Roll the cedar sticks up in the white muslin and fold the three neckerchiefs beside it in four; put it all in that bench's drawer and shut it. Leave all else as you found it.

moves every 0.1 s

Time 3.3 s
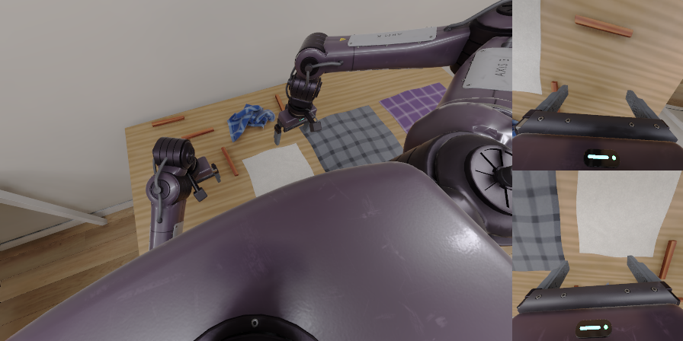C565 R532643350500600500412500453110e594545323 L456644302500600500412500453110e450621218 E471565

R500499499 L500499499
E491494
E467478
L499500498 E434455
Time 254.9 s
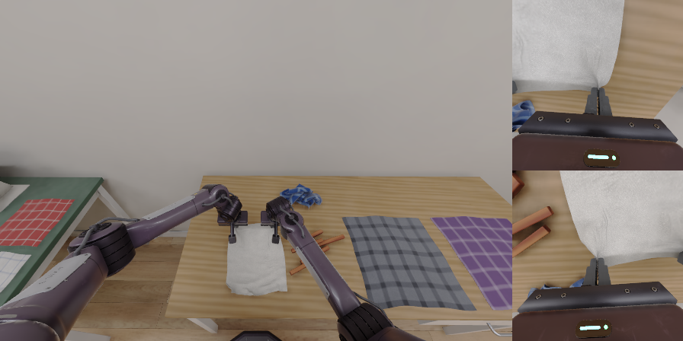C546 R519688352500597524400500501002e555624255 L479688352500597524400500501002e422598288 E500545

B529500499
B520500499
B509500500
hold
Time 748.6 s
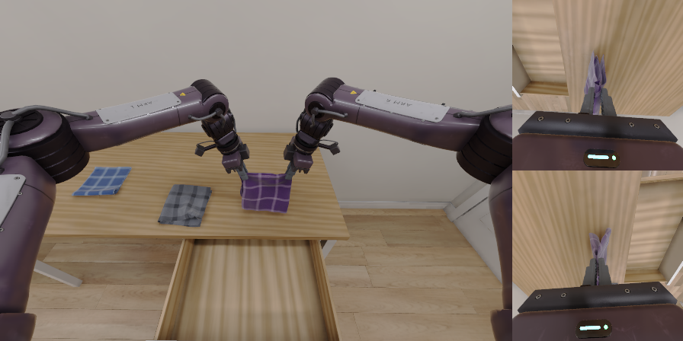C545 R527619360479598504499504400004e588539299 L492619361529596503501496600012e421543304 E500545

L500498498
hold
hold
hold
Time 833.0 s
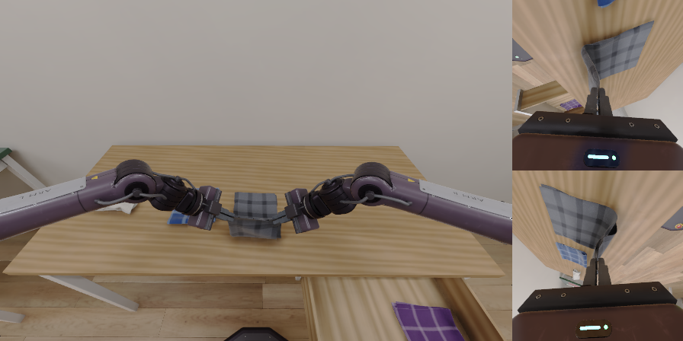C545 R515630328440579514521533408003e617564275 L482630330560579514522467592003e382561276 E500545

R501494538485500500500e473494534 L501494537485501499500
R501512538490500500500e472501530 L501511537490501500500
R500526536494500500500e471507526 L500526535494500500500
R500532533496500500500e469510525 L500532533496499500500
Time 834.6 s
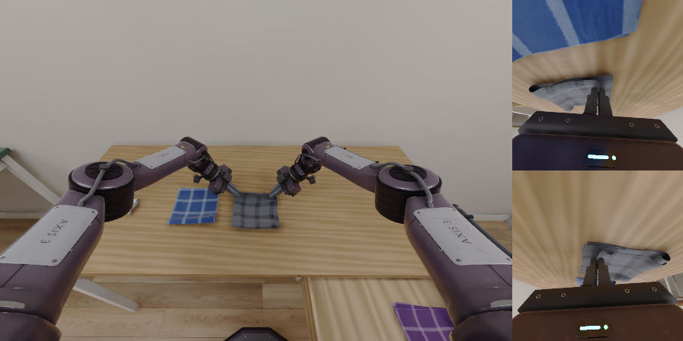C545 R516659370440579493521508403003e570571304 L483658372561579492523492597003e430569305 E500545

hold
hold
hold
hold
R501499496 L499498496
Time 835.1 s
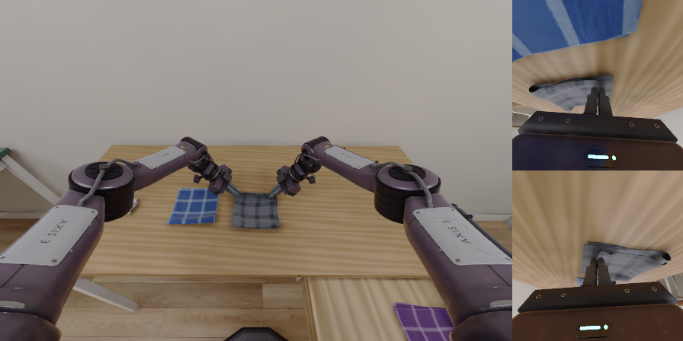C545 R515658370440580493521508403003e570571304 L483659372561579492523492597003e430569305 E500545

R501498495 L499498495
hold
hold
R500499497
hold
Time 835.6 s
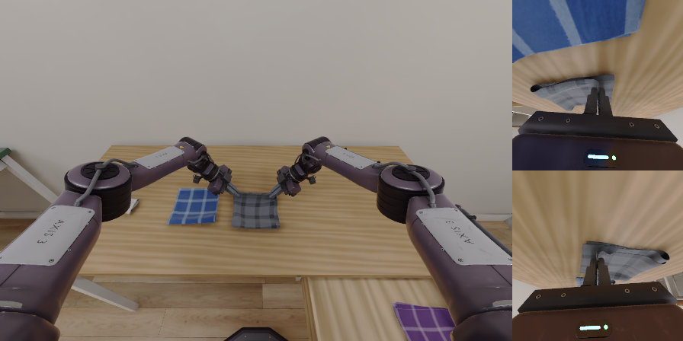C545 R515658370440579493521508403003e571571303 L483658371561579492523492597003e428569305 E500545

R500501498 L499500499
R501503501 L499502501
R501505502 L499505503
R501506502 L499506503
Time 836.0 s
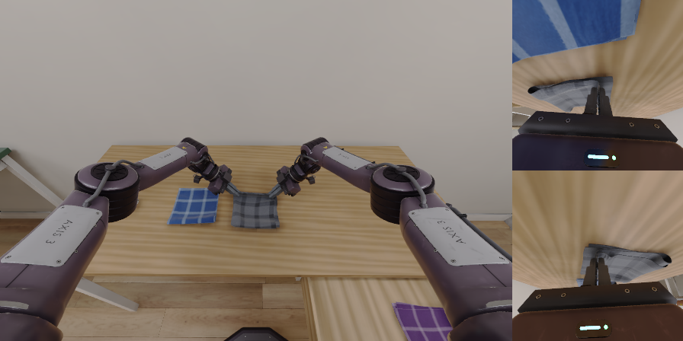C545 R515660371439579493521508403003e567572304 L483660373561579492523492597003e432570305 E500545

R501505502 L499504502
R501501500500500500500
hold
hold
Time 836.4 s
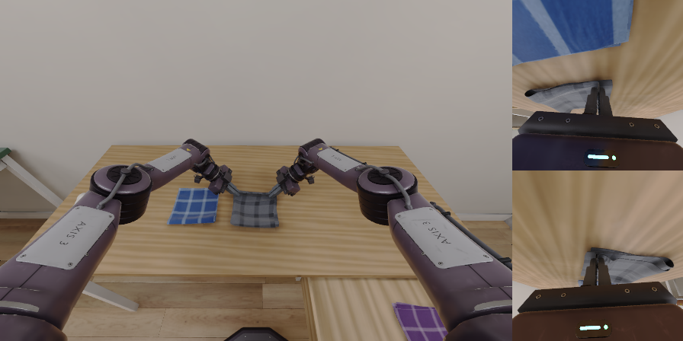C545 R515661372439579493522508403003e563573304 L483661374561579492523492597003e436572305 E500545

hold
R502499497500500500521 L500499498500500501521
L500499499
R501499497 L499498498
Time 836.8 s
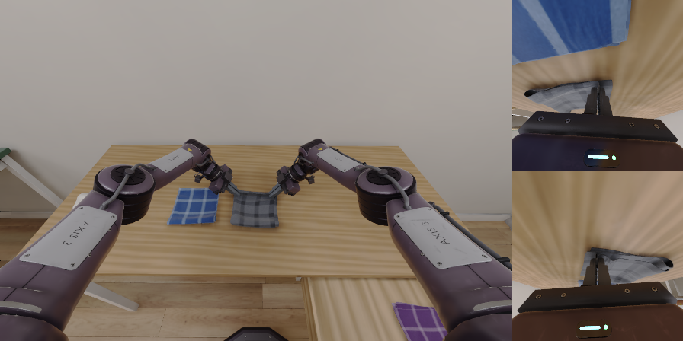C545 R516661373439579493522508403003e562573304 L483661374560580492523492597006e438572305 E500545

hold
hold
R500498497 L500498497
R501498503502500500500 L500498502502499500500
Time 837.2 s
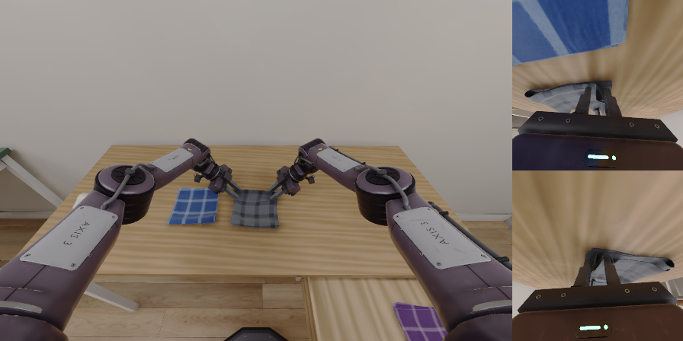C545 R516661373439579493522508403024e562573304 L482661375560580492523492597024e438572305 E500545

R501497508504501499503 L499497508503499500503
R503490507505502497500 L496490508505499502500
R505482503505503495507 L496482503506498505510
R506477491504504492500 L494477491504496508500e465486498
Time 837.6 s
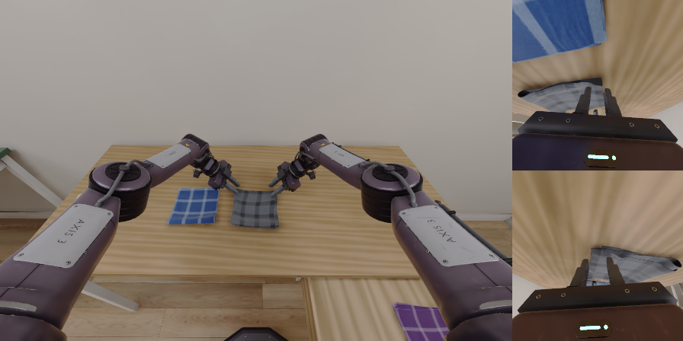C546 R517658377443582500519513403034e566570304 L481658379557582499521486597024e434569305 E500545

R505474480502504491500e543495493 L495476478502495510500e457493493
R504475474501504491504e535501490 L495476472501495510507e460498489
R500486465500505490500e530504487 L499485464500495509500
R497496457499507490503 L502495456499494509503
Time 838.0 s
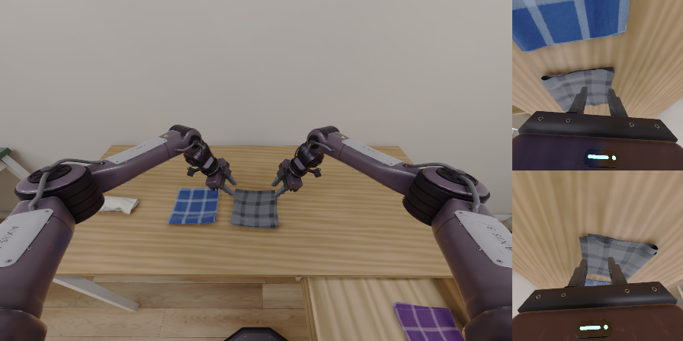C545 R519649367456590506514513402038e586570299 L479648368544589506515486598038e413567300 E500545

R495501452498507491500 L504502452497493509500
R494503451498507492500 L505503452497493508503
R495504454497507493500 L504504453498493508500
R495503459497506493503 L504504458498494507500
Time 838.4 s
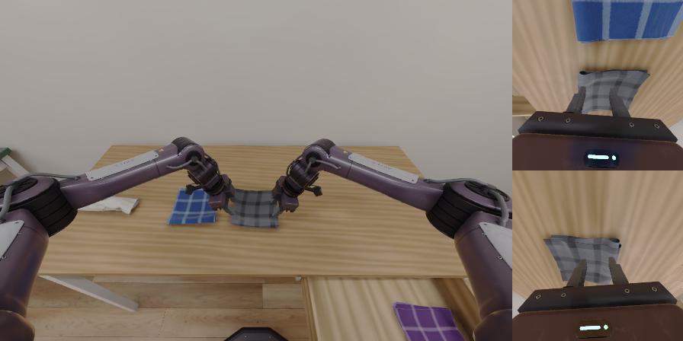C545 R516650346468595508504509400041e594572294 L481650348531595507505491599044e404569295 E500545

R496503469498504495500 L503503470498496505500
R498502481499503497500 L502502481498497503500
R500501491 L501501490
hold
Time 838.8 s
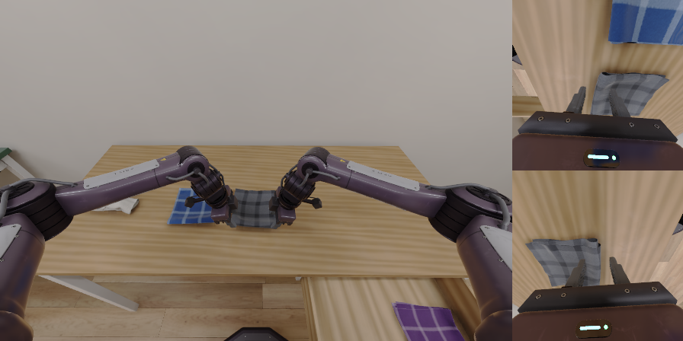C545 R515651337474596507499507400044e595574293 L482651339526596507500493600044e403570294 E500545

hold
hold
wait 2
R499499500 L500499501
R499499501
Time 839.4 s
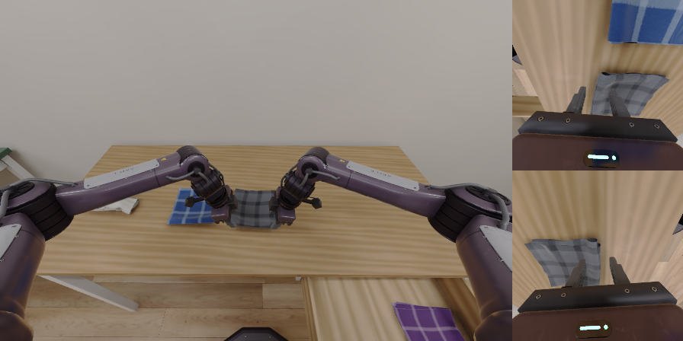C545 R515651338474596507499507400044e595574293 L482651339526596507500493600044e403570294 E500545

hold
hold
hold
R500504501 L500504502
R500509504 L500510506
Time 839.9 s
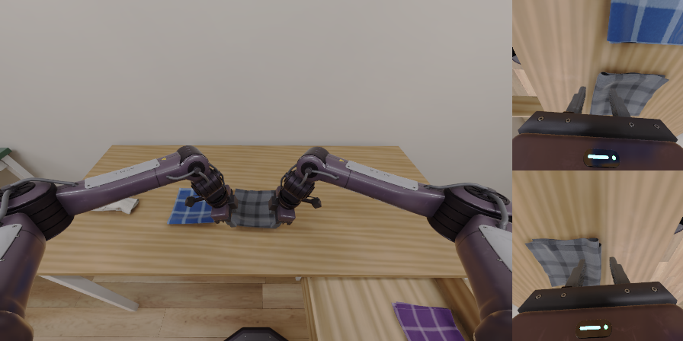C545 R515651338474596507499507400044e594574293 L482651339526596507500493600044e403571294 E500545

R500515507 L499516510
R500519509 L499519512
R500518506 L499518508e510504505
R500514502 L500515502
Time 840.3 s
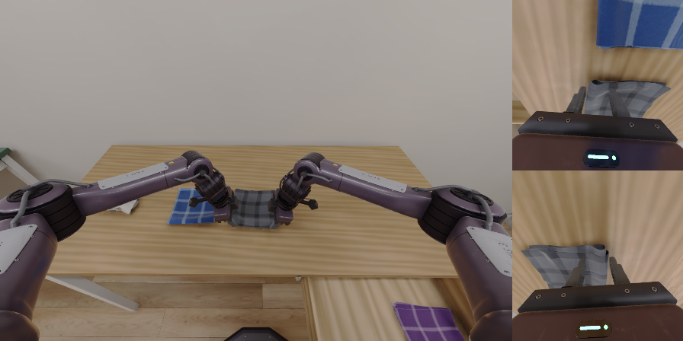C545 R515659341474596507499507400044e591577294 L481660344526596506501494600044e407573295 E500545

R500512499 L500511500
R500509499 L500509498
R500505499 L500505499
hold
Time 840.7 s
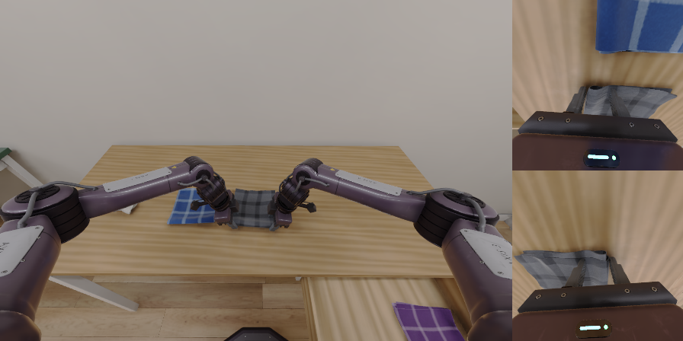C545 R515663342474596507499507400044e591578294 L481664344526596507501493600044e408575296 E500545

hold
hold
R500500501500500500493 L500499501500500500493
R500500502500500500490e496496504 L500499502500500500486
R500500503500500500490 L500499503
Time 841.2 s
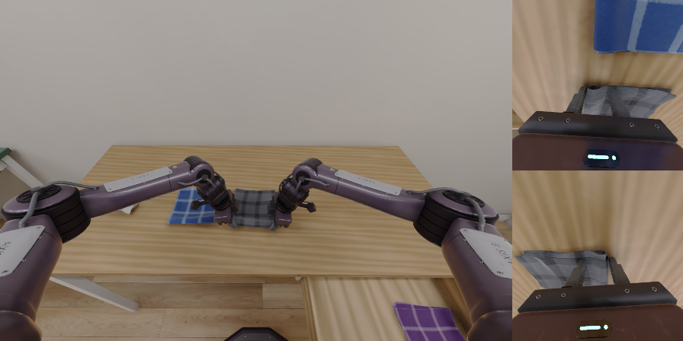C545 R515663343474596507499507400044e590578294 L481664345526596506500493600044e408575296 E500545

R500499503500500500490 L500499503500500500490
R500500502 L500499502500500500492
R501500502500500500490 L500499502501500500490
R501499502500500500490 L500499502501500500490
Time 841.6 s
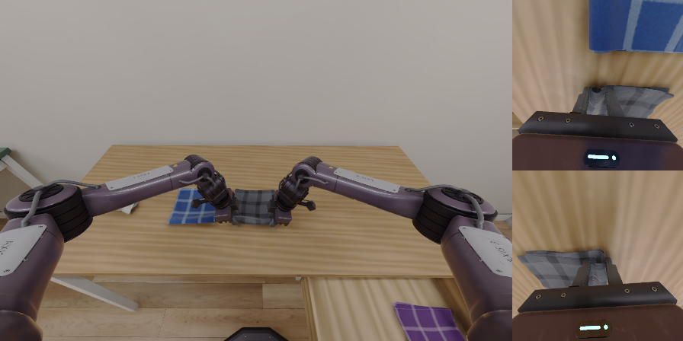C545 R515663344474596507499507400025e590577295 L481664347526596507501493600030e409575296 E500545

R500500502500500500490 L500499502
R500500503500500500490 L500499503500500500490
R501500503500500500492 L500499503500500500490
R501500502500500500492 L500499502500500500490
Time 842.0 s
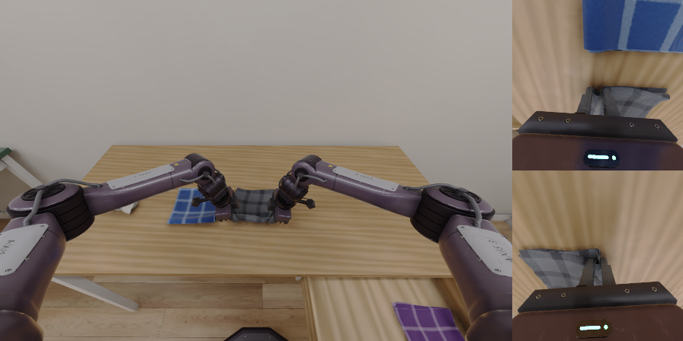C545 R515663346474596507500507400012e589577296 L481664348526596507501493600022e410574297 E500545

R501501501500500499494 L500499501500500501490
R501501500500500499494 L500499500500500501490
R501501500500500500495 L500499500500500500492
R501501500500500500495 L500500500500500500495
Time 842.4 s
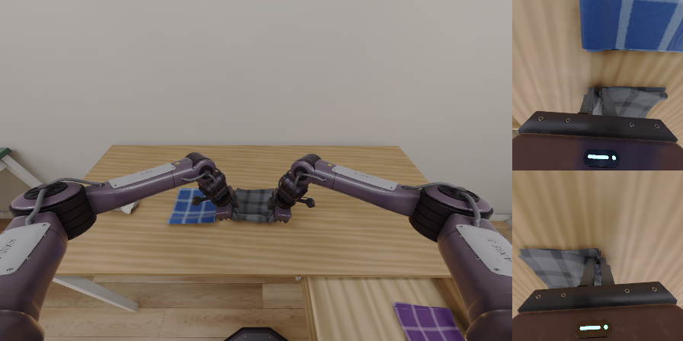C545 R515663346474596507500507400010e588577296 L481663349526596507501493600014e410574297 E500545

R501501499500500500495 L500500499500500500493
L500499499500500500495
hold
hold
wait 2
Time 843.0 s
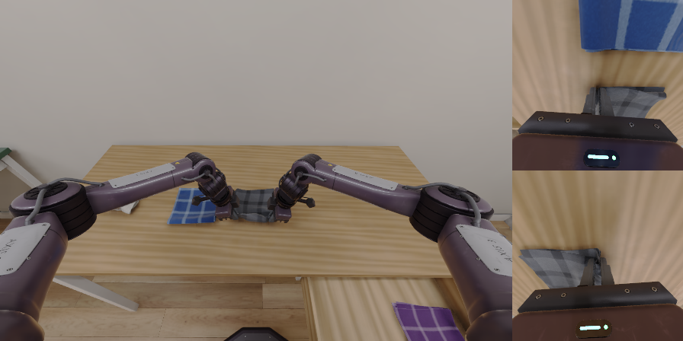C545 R515663346474596507500507400010e588577296 L481663349526596507501493600006e410574297 E500545

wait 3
R501497499 L500496499
R501493499 L500492498
R500490499 L500488498
R499487499 L500486498
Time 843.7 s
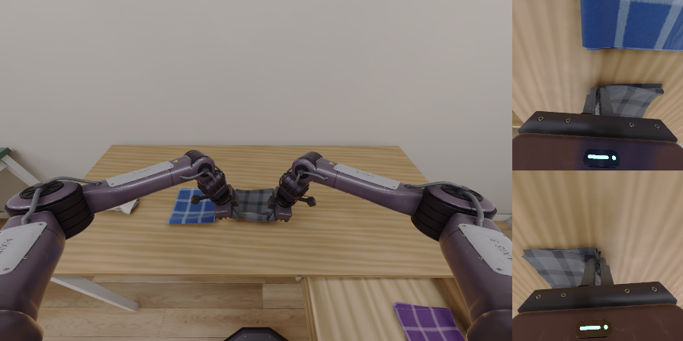C545 R515660346474596507500507400008e589576296 L481660348526596507501493600006e409573297 E500545

R500484499 L500484499
R500482500 L500483500
R500481502499500500500 L500481501499500500500
R500480503 L501480502
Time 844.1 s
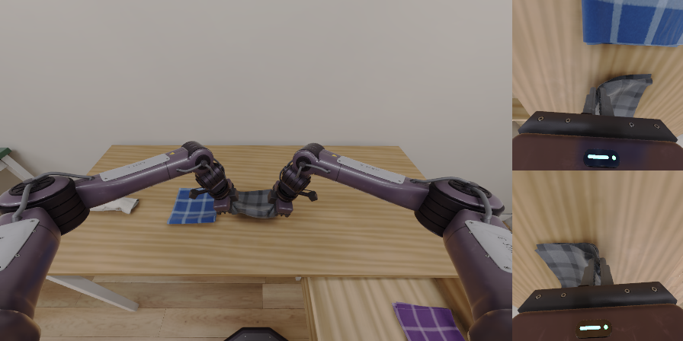C545 R515654346474596507500507400008e590573296 L481654349526596507501493600006e409570297 E500545

R500478503499500500500 L501478503499500500500
R500476504499500500500 L500477503498500500500
R500476504499500500500 L500476503e505487505
R500477504499500500500e494483506 L500476503499500500500e504483506
